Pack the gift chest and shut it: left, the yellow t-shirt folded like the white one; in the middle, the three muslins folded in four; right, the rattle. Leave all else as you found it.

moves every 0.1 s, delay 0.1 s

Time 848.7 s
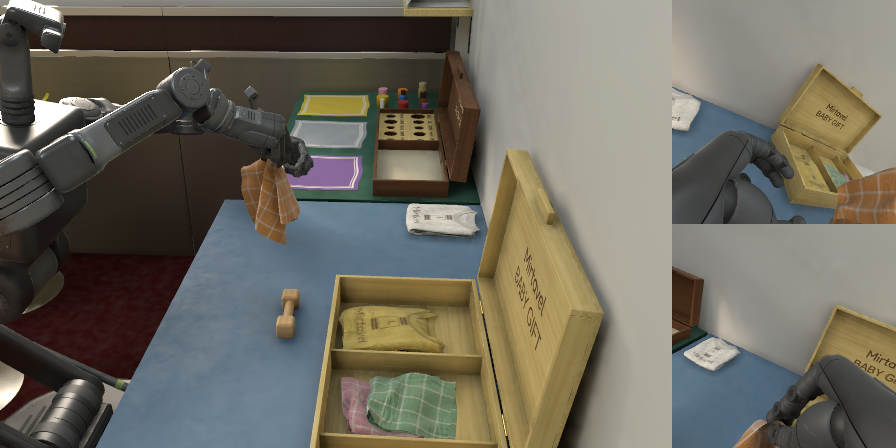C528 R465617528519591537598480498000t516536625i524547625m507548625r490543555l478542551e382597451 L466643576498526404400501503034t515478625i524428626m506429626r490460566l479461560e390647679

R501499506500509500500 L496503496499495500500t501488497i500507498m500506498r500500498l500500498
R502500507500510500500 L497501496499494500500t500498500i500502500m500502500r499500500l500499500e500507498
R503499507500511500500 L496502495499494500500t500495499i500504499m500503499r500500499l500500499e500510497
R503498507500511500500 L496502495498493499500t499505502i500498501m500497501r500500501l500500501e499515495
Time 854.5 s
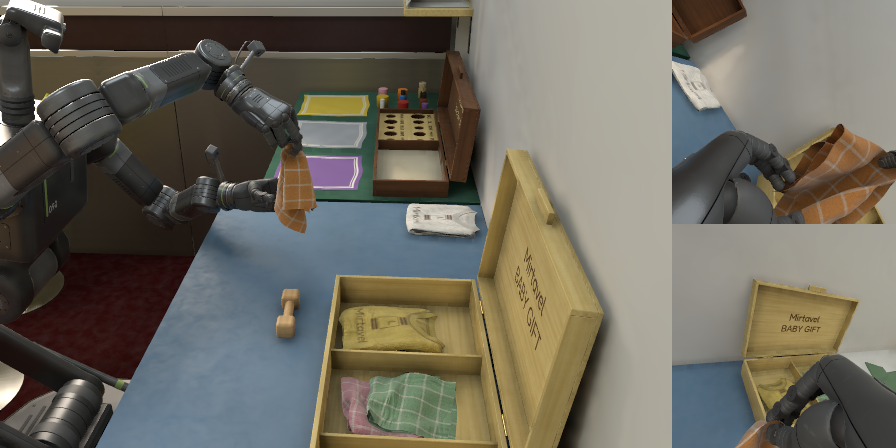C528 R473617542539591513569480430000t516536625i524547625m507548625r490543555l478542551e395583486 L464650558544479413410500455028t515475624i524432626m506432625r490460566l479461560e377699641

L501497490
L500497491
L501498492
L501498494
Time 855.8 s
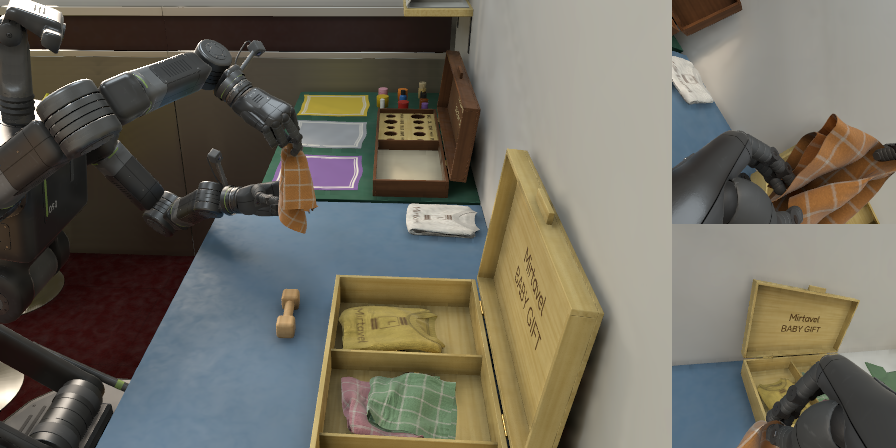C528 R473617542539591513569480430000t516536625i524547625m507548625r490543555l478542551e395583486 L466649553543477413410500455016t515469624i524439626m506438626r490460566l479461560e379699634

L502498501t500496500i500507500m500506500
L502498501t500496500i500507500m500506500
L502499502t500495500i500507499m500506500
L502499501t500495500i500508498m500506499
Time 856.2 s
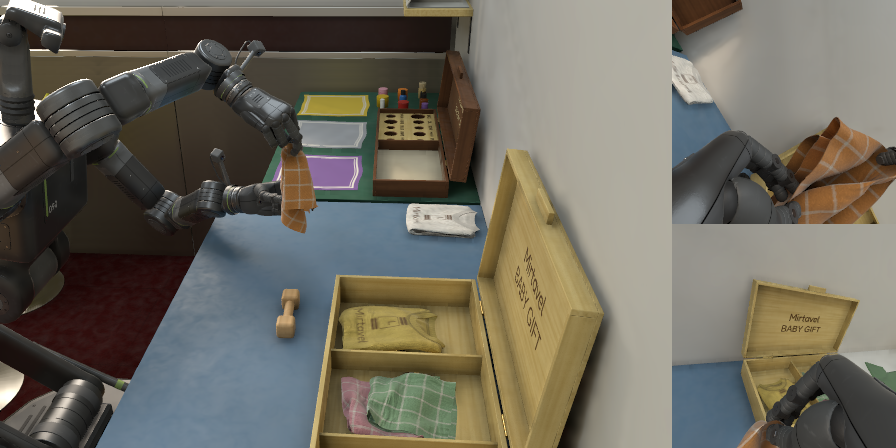C528 R473617542539591513569480430000t516536625i524547625m507548625r490543555l478542551e395583486 L468649553543477413410499456002t515464625i524448626m506447626r490460566l479461560e380698635

L502499501t500495500m500506500
Lt500494500m500505500
Lt500492499
Lt501484495i497506498m499508496r500500499l500500499
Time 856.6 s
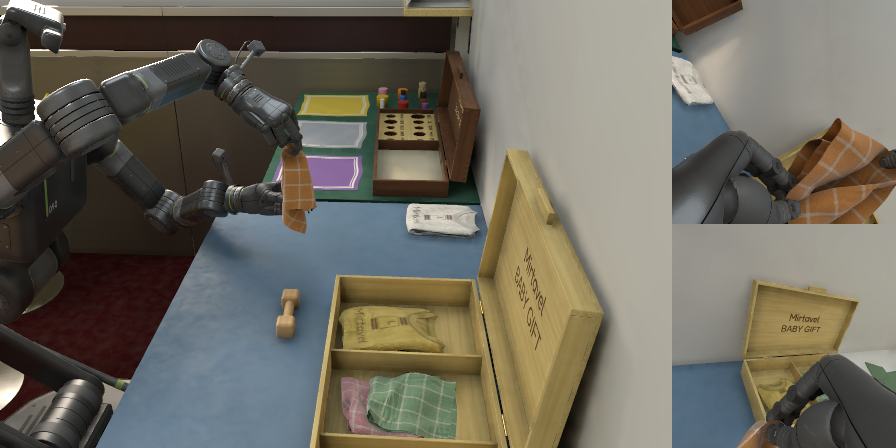C528 R473617542539591513569480430000t516536625i524547625m507548625r490543555l478542551e395583486 L468649553543477413410500455000t515463626i525451625m507450627r490460566l479461560e380698635

Lt502472488i495512495m498514492r500500497l500500497
Lt504463481i493517492m497519488l501500497
Lr500500497
Lt504465482i494516492r500500497l501499498
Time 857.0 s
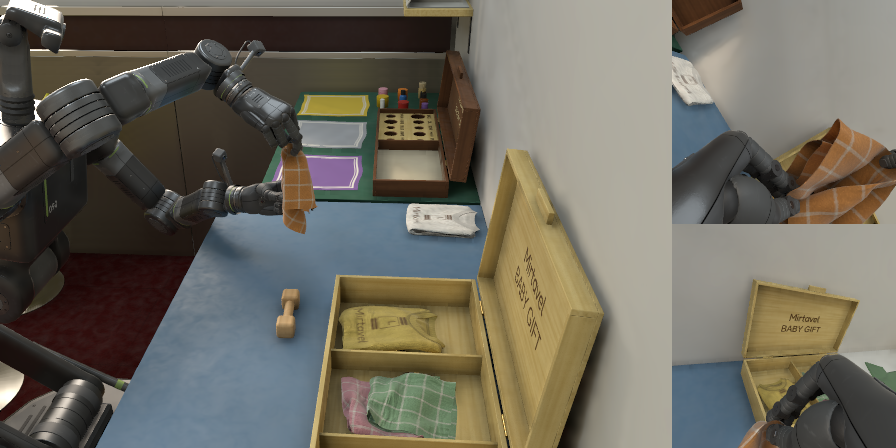C528 R473617542539591513569480430000t516536625i524547625m507548625r490543555l478542551e395583486 L468649553543477413410499455000t517459625i525452625m506453625r490460563l479461557e380698635

Ll501499498
Lr500500497l500500498
Ll500500498
Lr500499497l500500498
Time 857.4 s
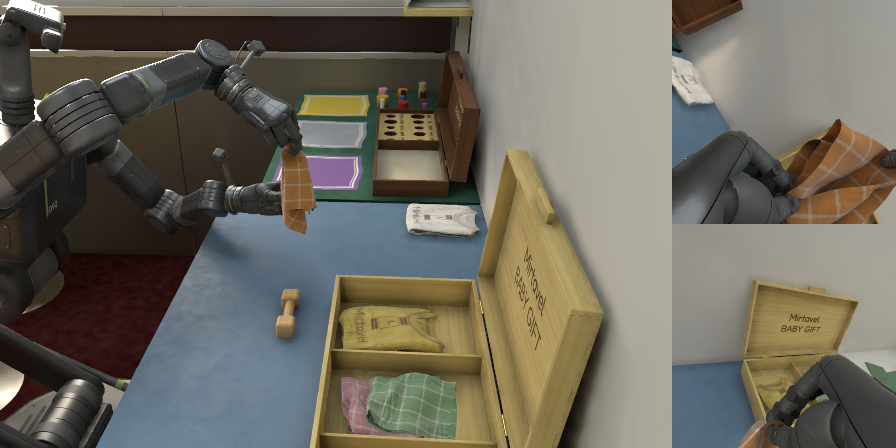C528 R473617542539591513569480430000t516536625i524547625m507548625r490543555l478542551e395583486 L468649553543477413410499456000t516459625i525452625m506455625r490460559l479460554e380698635

Ll500499498
hold
Lr499499499l500499499
Ll500499499
R498499500 L499498501501501500500r500499499
R498499500501499499500 L500496503503501501500r500499499
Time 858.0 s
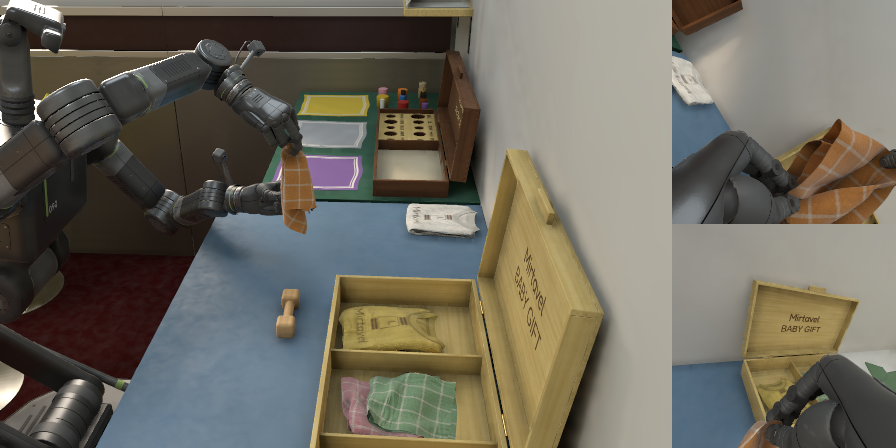C528 R473617542539591513569480430000t516536625i524547625m507548625r490543555l478542551e395583486 L468649554543477413410500456000t516459625i525452625m506455625r490458557l478458551e381698636

R498499499503498498500 L500493506505501502500r500499499
R497499498504497498500 L500491510508503503500r500499499
R496499498505496498500 L501489512512504505500
R496500498505494497500 L502486515515504506500e527453544
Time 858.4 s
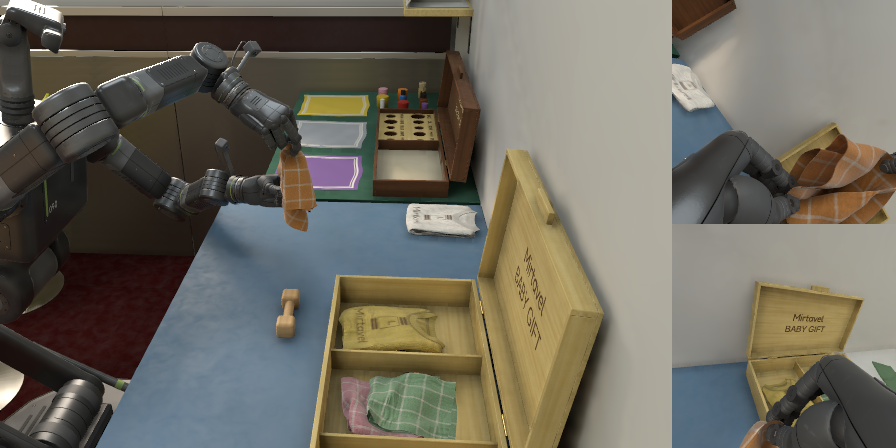C528 R472617542541589519571482432000t516536625i524547625m507548625r490543555l478542551e394584482 L469647557541489409409500459000t517459625i525451625m506455624r490457556l478458551e388689647

R496500498506494496500 L502485516517504506500e526447543
R496500497506494496500 L502484516517505505500e521446538
R496500497506494497500 L502484514517505505500e517448530
R496500497507494497500 L502483512517504505500m498513492e514450523
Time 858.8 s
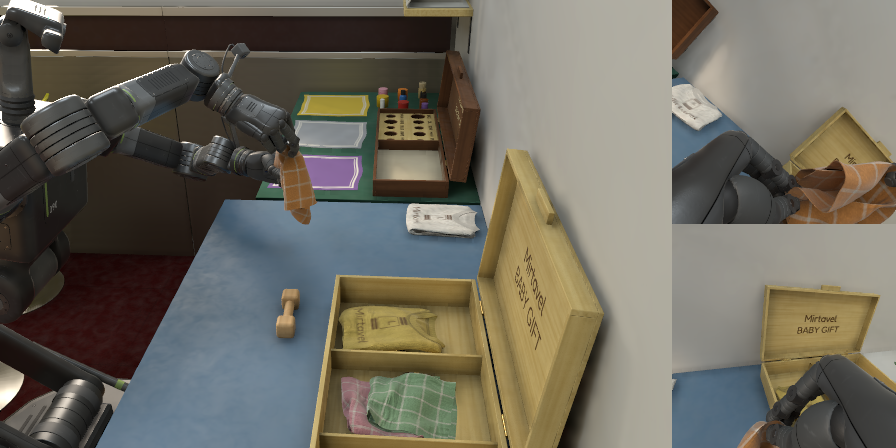C528 R471618542543585530576483437000t516536625i524547625m507548625r490543555l478542551e392586474 L470642564535515407406502465000t517459625i525451625m506455624r490457556l478458551e397667663

R495500498507494497500 L502483510517504504500
R495500498506494497500 L501482509517504504500
R496500498506494497500 L501482509517505503500
R497501497507494497500 L501481508518505503500
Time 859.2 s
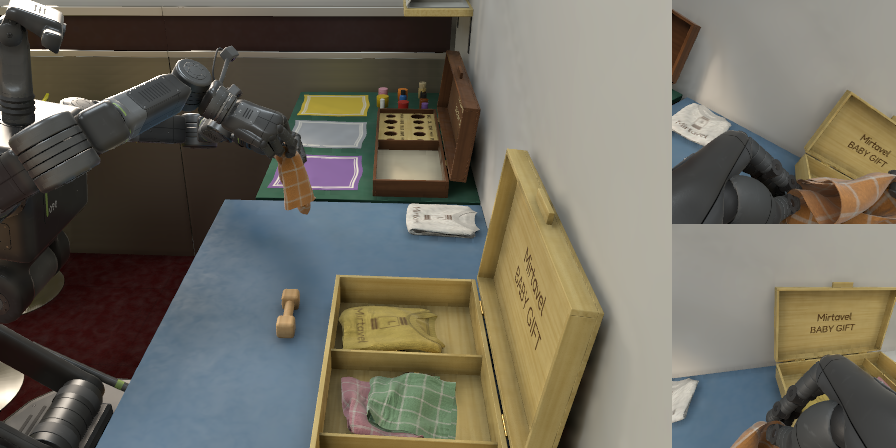C528 R470618541544581540580486442000t516536625i524547625m507548625r490543555l478542551e391589468 L470636568529536411405504470000t517459625i525451625m506456624r490457556l478458551e400653667

R497501497507493497500 L502481507518504503500
R496501498507493498500 L502480506518504503500
R496500498506494498500 L501480505518505502500
R496501498506494498500 L501480505517505502500
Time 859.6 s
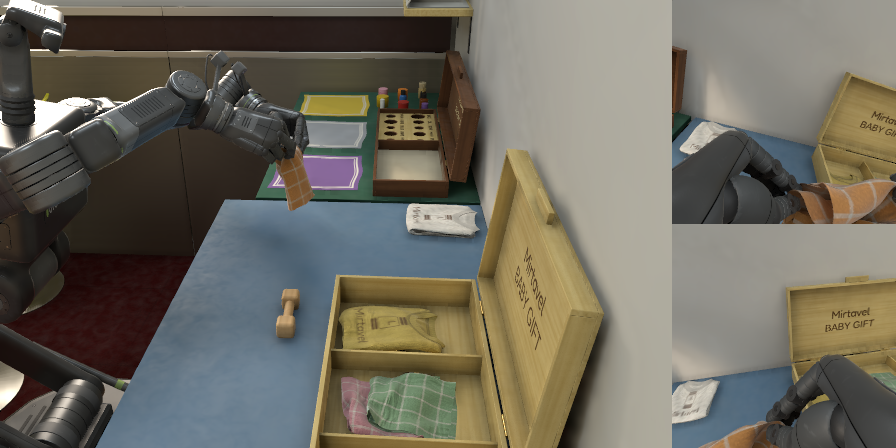C528 R469619541542575552585488448000t516536625i524547625m507548625r490543555l478542551e389594461 L471630571522558422403506478000t517459625i525451625m506456624r490457556l478458551e404639668

R496501498506494497500e493508486 L501480504517504502500
R496501498506494498500e494508488 L500480503518503501500
R497500498506495498500 L500479501518503500500
R497501499505495499500 L500480500518503500500e509470482
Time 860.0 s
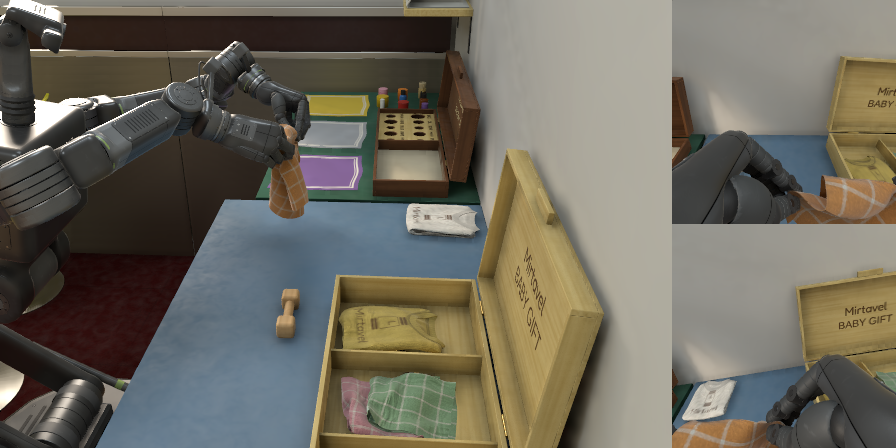C528 R468619541539568561589490455000t516536625i524547625m507548625r490543555l478542551e387597455 L472622574516577438401508485000t517459625i525451625m506456624r490457556l478458551e408627663

R496501500505495499500 L500480498518503500500e508469480
R496501500504496499500 L500479498518502500500
R497501500504496499500 L500479497518502499500
R497501501504496499500 L499481496518502499500
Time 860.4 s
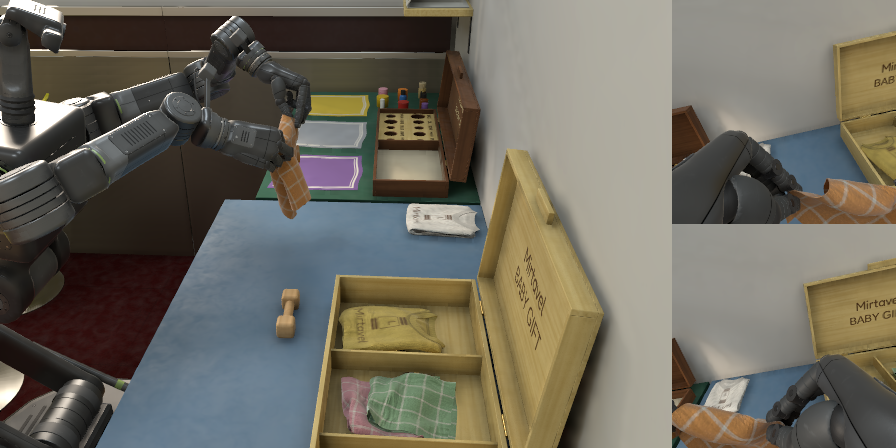C528 R467620541536564568591491460000t516536625i524547625m507548625r490543555l478542551e385601452 L472615574513590459401511492000t517459625i525451625m506456624r490457556l478458551e411615655

R497502502504496499500 L499480496518501498500
R496501503503497499500 L499479495518501498500
R496501502503497499500 L499480495517501498500
R497501502 L498483495515501498500
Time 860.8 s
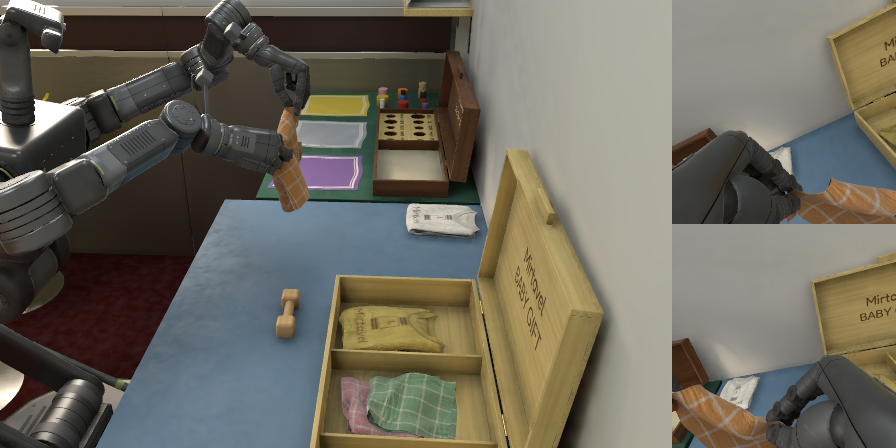C528 R466621542533559574593492465000t516536625i524547625m507548625r490543555l478542551e384604449 L472606573515598486401514498000t517459625i525451625m506456624r490457556l478458551e413601642

R498501502502498500500 L498486496512501498500
R498500503 L499490498509500498500
L499493499505500499500
hold
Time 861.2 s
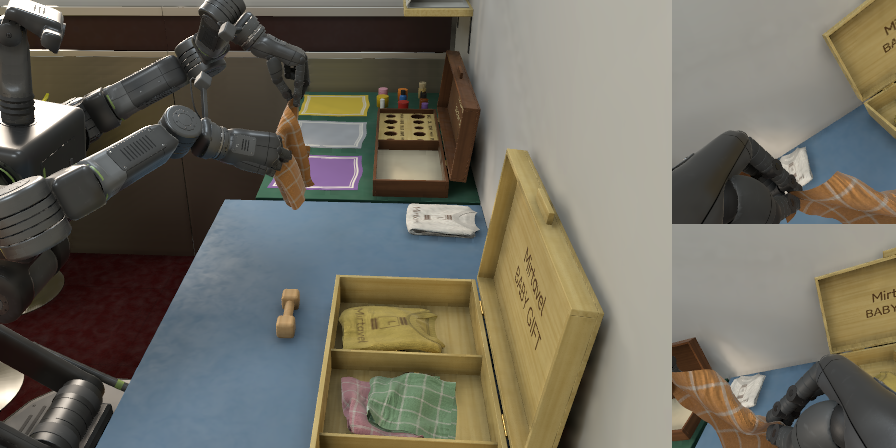C528 R465621543531558575594493467000t516536625i524547625m507548625r490543555l478542551e384606449 L472602572516599500401516500000t517458625i525451625m506456624r490457556l478458551e412596636

hold
hold
hold
hold
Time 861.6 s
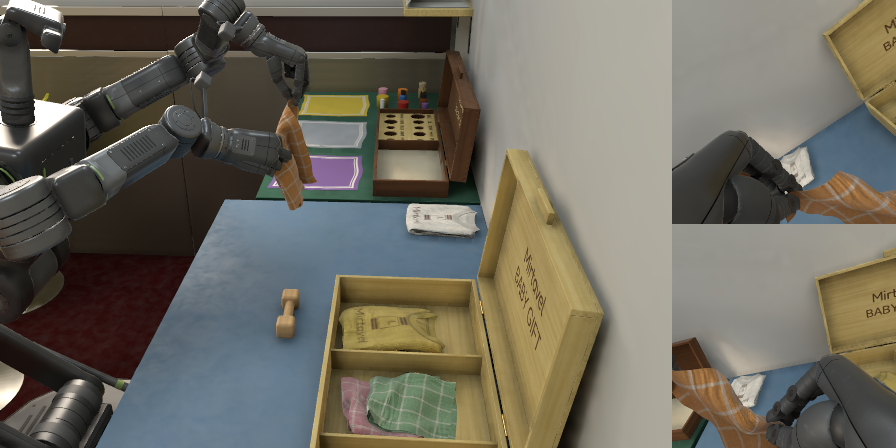C528 R465621543531558575594493467000t516536625i524547625m507548625r490543555l478542551e384606449 L472602572516599500401516501000t517458625i525451625m506456624r490457556l478458551e412596636

R499499502 L499499501
L499499502
hold
hold
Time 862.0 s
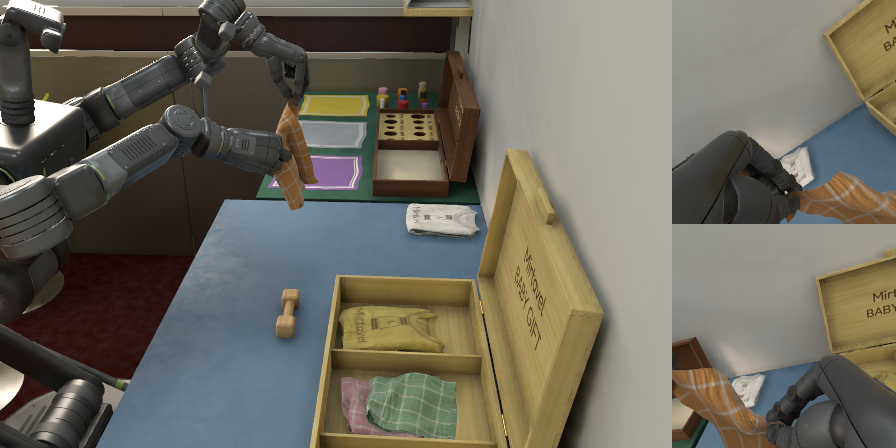C528 R465621543531558575594493467000t516536625i524547625m507548625r490543555l478542551e385605449 L472602572516599500401516501000t517458625i525451625m506456624r490457556l478458551e412596637

hold
hold
hold
R498498500m498494497 L499497500502500499500
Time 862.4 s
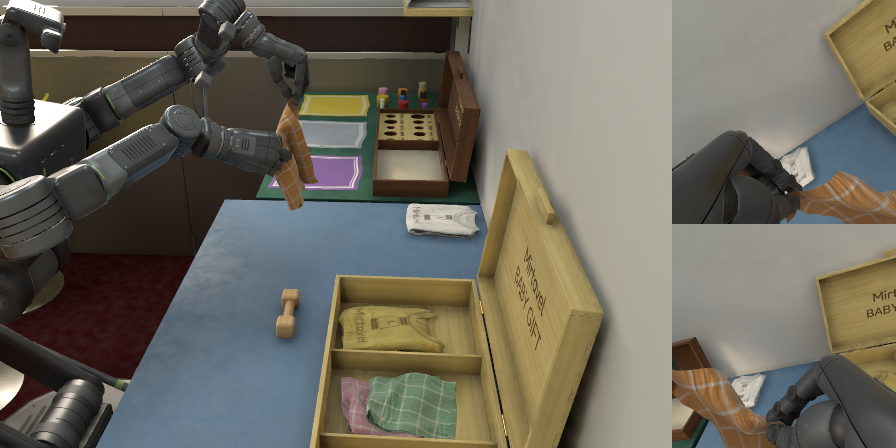C528 R465621543531558575594493467000t516536625i524547625m507548625r490543555l478542551e385605449 L472602572516599500401516501000t517458625i525451625m506456624r490457556l478458551e412596637

R498497499t500511496i499500500m499501499r500499502l500499501 L499496499504500499500
R498496497500499499500t499495499i502518503m500516501r500498506l501499503 L499494498506501499500
R497497495t499482500i501525502m501527502l501497506 L499492498508501499500
R496498492t500478500i501525500m500520500r500499507l501498505 L499490498510501498500
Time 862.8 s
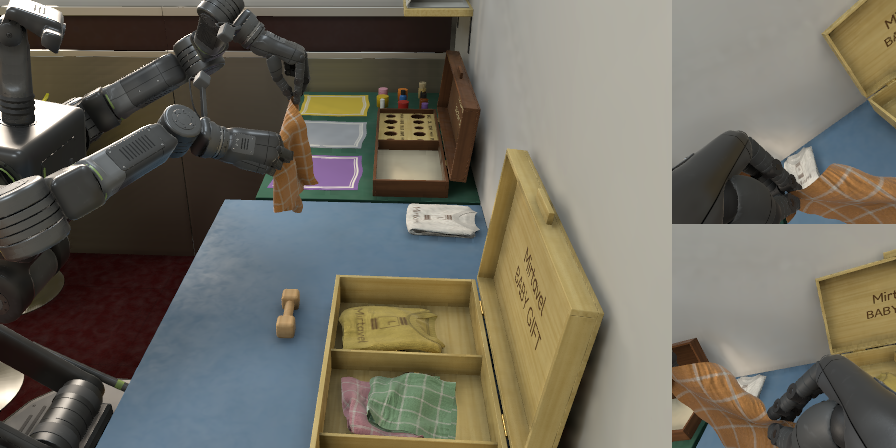C528 R465621542531558576594492467016t515531625i525561628m506563626r490541560l479540554e384606448 L473600572518598508402518503000t517458625i525451625m506457624r490457556l478458551e412594633

R494500490i499516498m500515499 L499490498511501498500
R491503487500501501500t500494499i499509498r500500504l500500502 L499489498511501498500e495486486
R489507484501501501500r500500502l500500502 L498489498512502498500
R487510482501501501500 L498489497512502498500
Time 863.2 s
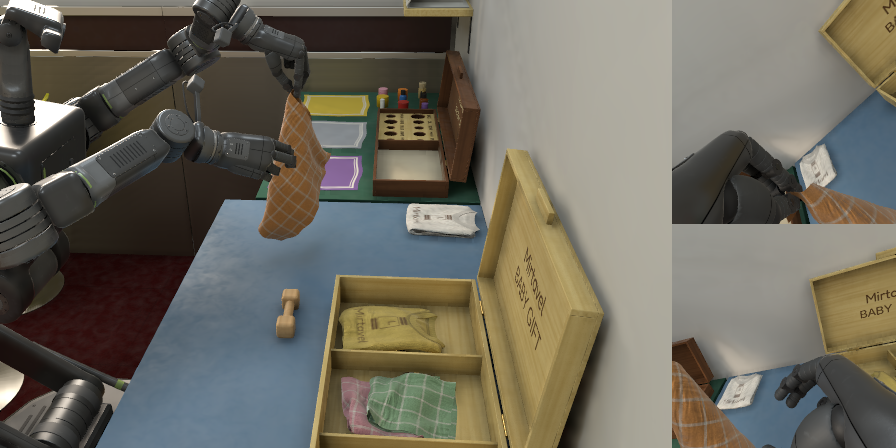C528 R462622536531557576594493466046t515516624i523577625m506578625r490540566l478539558e379607444 L473596571520595523402519508000t517458625i525451625m506457623r490457556l478458551e410588628

R487512482501501501500l500500502 L499491498512502498500
R487513483501501502500 L499493498512501498500
R488513486502501502500 L499494499512501498500
R489513489 L498495499512501497500
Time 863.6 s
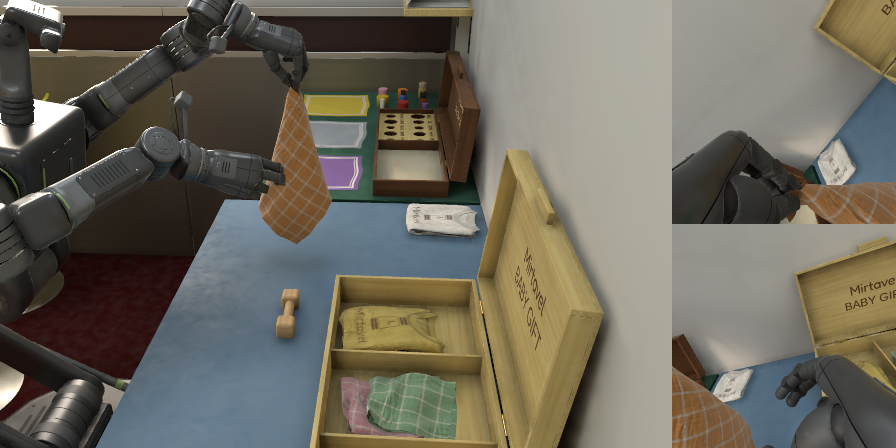C528 R457628529531556576593496465047t515516624i523578625m506578625r490540566l478539560e372612438 L473593570523589539403520513000t517458625i525451625m506457623r490457556l478458551e409585622

R489513491501501501500 L498496499512501497500
R490513492 L499497499512500497500
R491513492501501501500 L499498499512500498500
R491514493 L498498499512500498500
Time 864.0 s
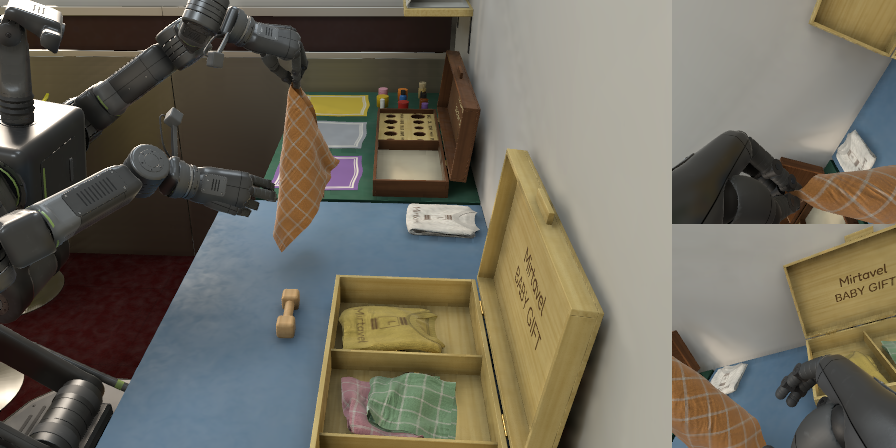C528 R454633525532556577593497464047t515516624i523578625m506578625r490540566l478539560e369615435 L473592570526581552404521517000t517458625i525451625m506457623r490457556l478458551e408584619

R491514494501500501500e490506494 L498498499512500498500
R491515495501500501500e490506494 L499498500512500497500
R491515496e491506495 L499499500512501497500
R493514498501501500500 L499500500510501498500
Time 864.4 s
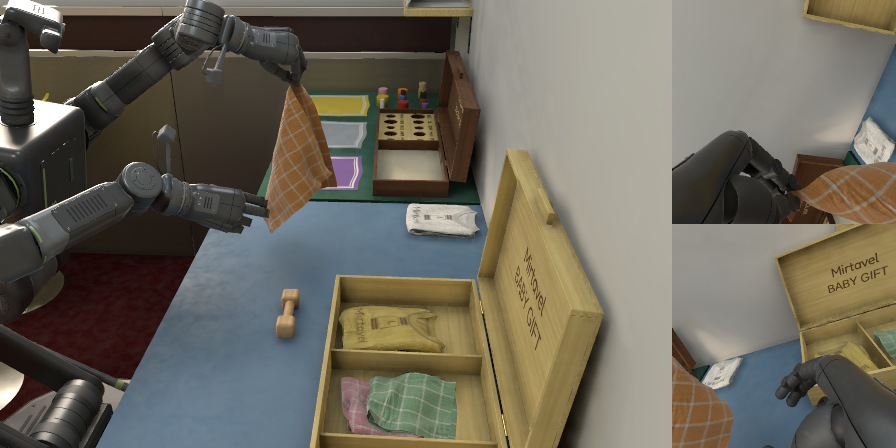C528 R450640522531555577593499463047t515516624i523578625m506578625r490540566l478539560e364618432 L473591570529570565404520520000t517458625i525451625m506457623r490457556l478458551e407582614

R494511499 L498499500508500498500
R495510500501500501500 L498501501506500499500
R497505500 L499499501505500499500
R499502501500500500500 L499499501
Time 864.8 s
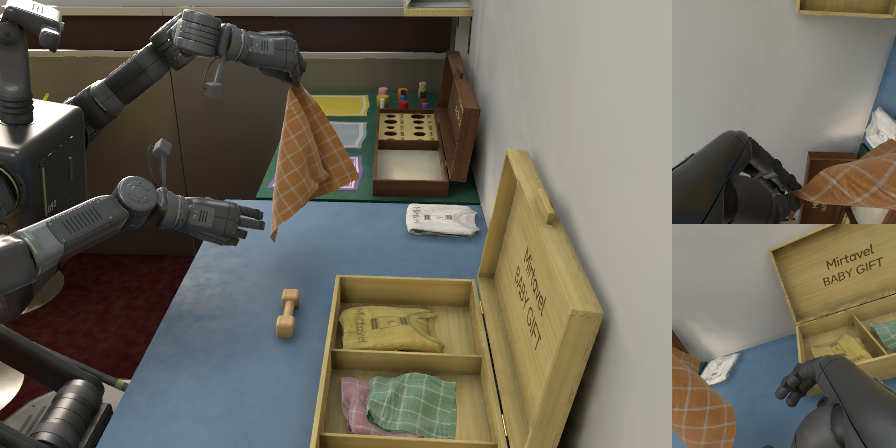C528 R448645521531554578593500463047t515516624i523578625m506578625r490540566l478539560e362621431 L473591570531562573405520523000t517458625i525451625m506457623r490457556l478458551e407582612

hold
hold
hold
hold
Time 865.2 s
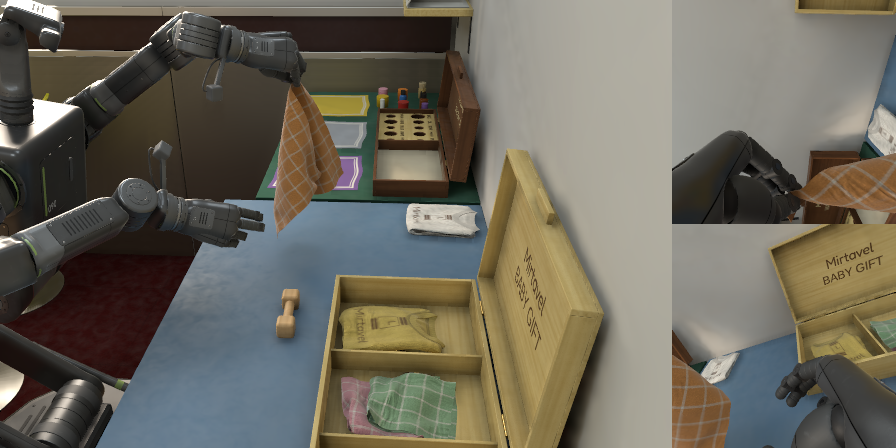C528 R448645521532554578593500463047t515516624i523578625m506578625r490540566l478539560e362621431 L473591570531560574405520523000t517458625i525451625m506457623r490457556l478458551e407582612

hold
hold
hold
hold
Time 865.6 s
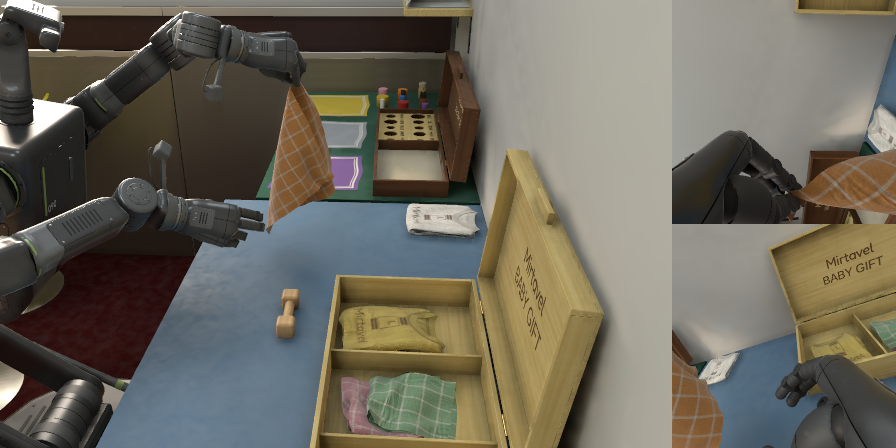C528 R448645521532554578593500463047t515516624i523578625m506578625r490540566l478539560e362621431 L473591570531560574405520523000t517458625i525451625m506457623r490457556l478458551e407582612

hold
hold
hold
hold
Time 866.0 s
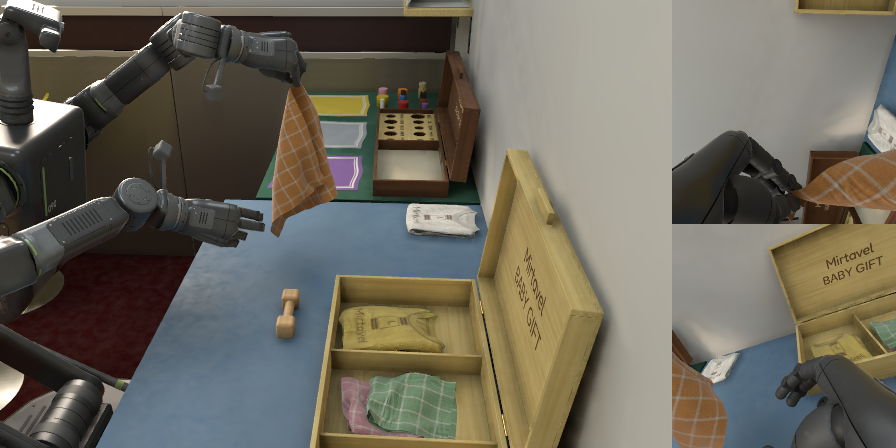C528 R448645521532554578593500463047t515516624i523578625m506578625r490540566l478539560e362621431 L473591570531560574405520523000t517458625i525451625m506457623r490457556l478458551e407582612

hold
hold
hold
hold
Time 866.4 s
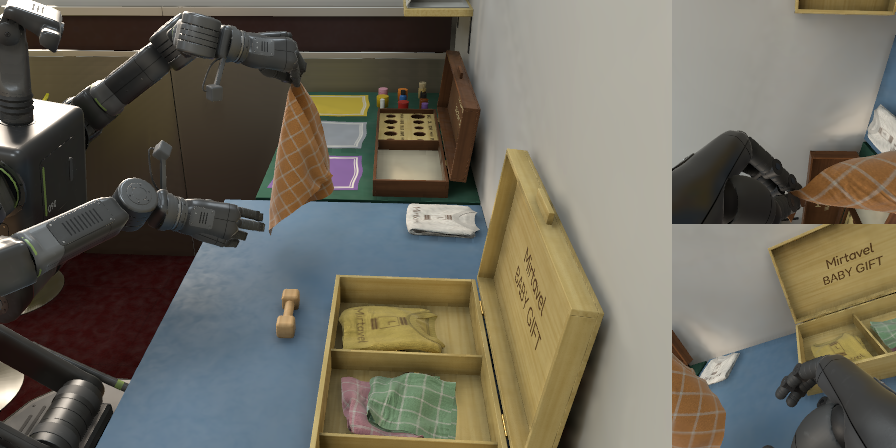C528 R448645521532554578593500463047t515516624i523578625m506578625r490540566l478539560e362621431 L473591570531560574405520523000t517458625i525451625m506457623r490457556l478458551e407582612

hold
hold
hold
hold
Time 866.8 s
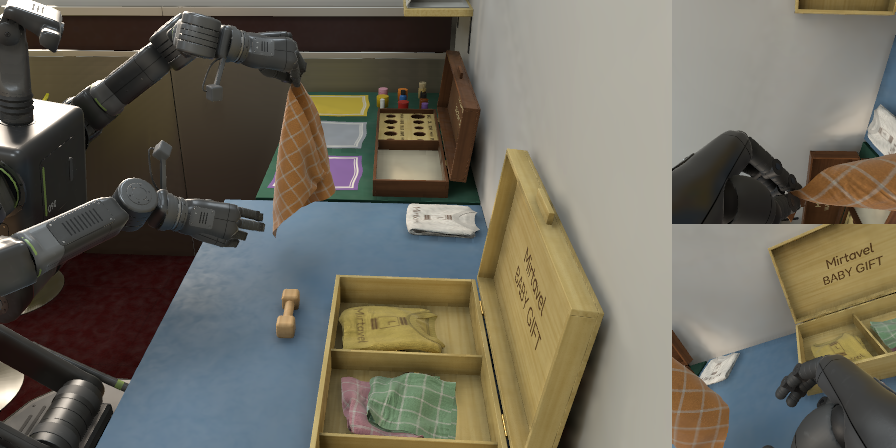C528 R448645521532554578593500463047t515516624i523578625m506578625r490540566l478539560e362621431 L473591570531560574405520523000t517458625i525451625m506457623r490457556l478458551e407582612

hold
hold
hold
hold
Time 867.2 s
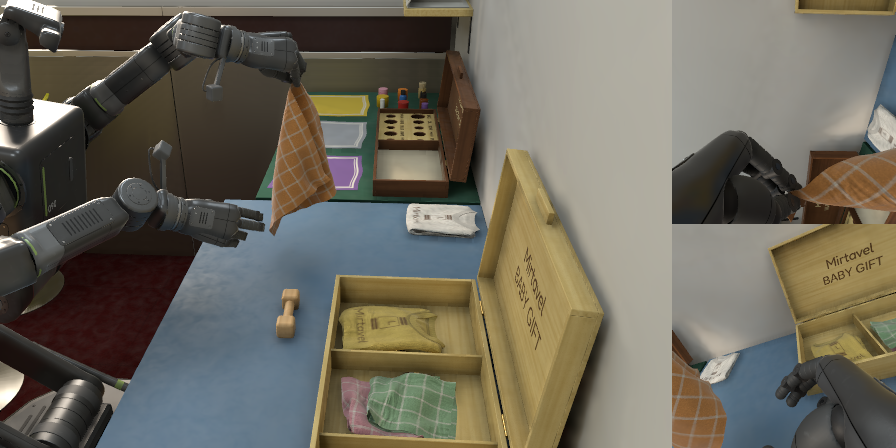C528 R448645521532554578593500463047t515516624i523578625m506578625r490540566l478539560e362621431 L473591570531560574405520523000t517458625i525451625m506457623r490457556l478458551e407582612

hold
hold
hold
hold
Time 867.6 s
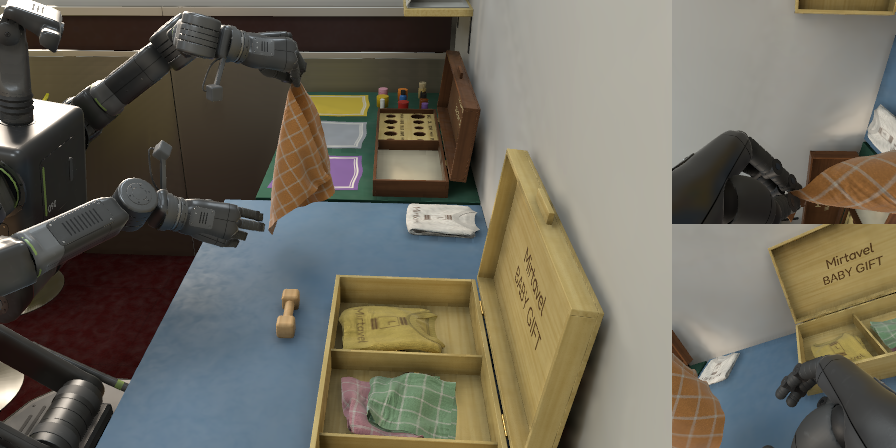C528 R448645521532554578593500463047t515516624i523578625m506578625r490540566l478539560e362621431 L473591570531560574405520523000t517458625i525451625m506457623r490457556l478458551e407582612

hold
hold
hold
hold
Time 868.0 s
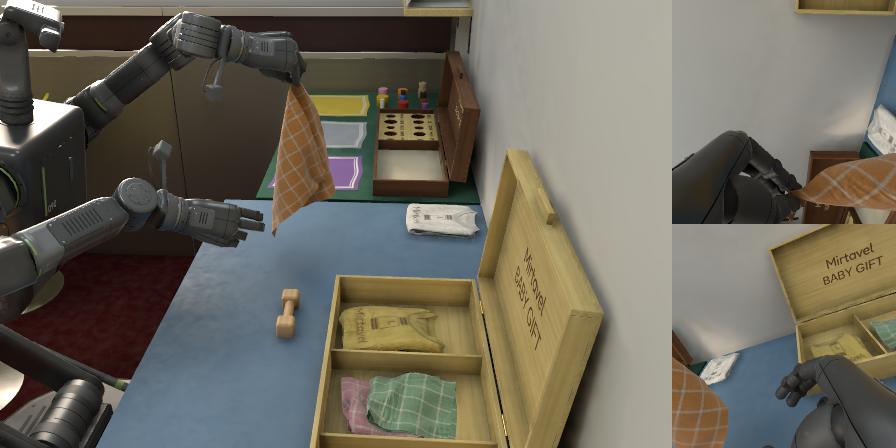C528 R448645521532554578593500463047t515516624i523578625m506578625r490540566l478539560e362621431 L473591570531560574405520523000t517458625i525451625m506457623r490457556l478458551e407582612

hold
hold
hold
hold
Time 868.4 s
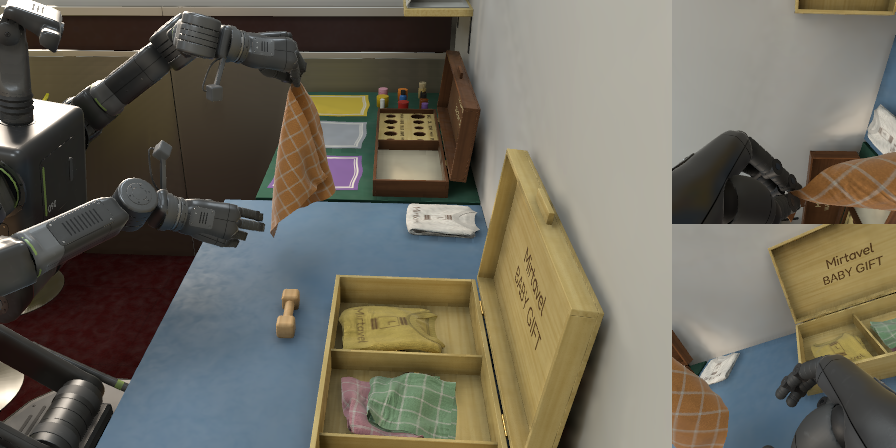C528 R448645521532554578593500463047t515516624i523578625m506578625r490540566l478539560e362621431 L473591570531560574405520523000t517458625i525451625m506457623r490457556l478458551e407582612

hold
hold
hold
hold
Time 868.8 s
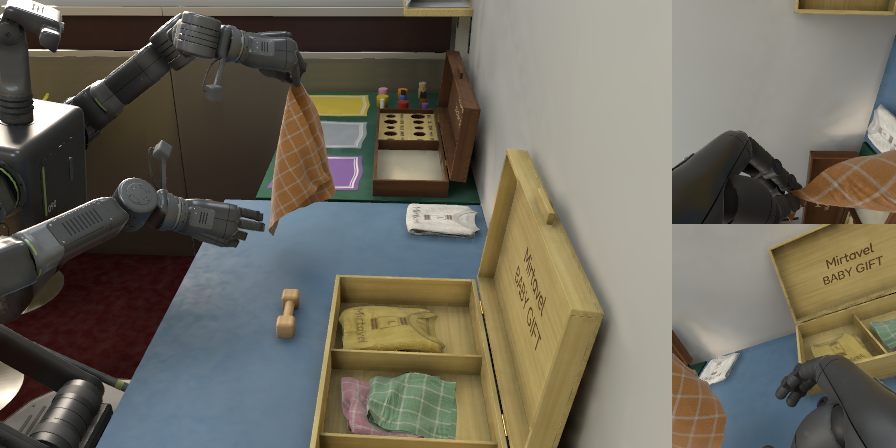C528 R448645521532554578593500463047t515516624i523578625m506578625r490540566l478539560e362621431 L473591570531560574405520523000t517458625i525451625m506457623r490457556l478458551e407582612

hold
hold
hold
hold
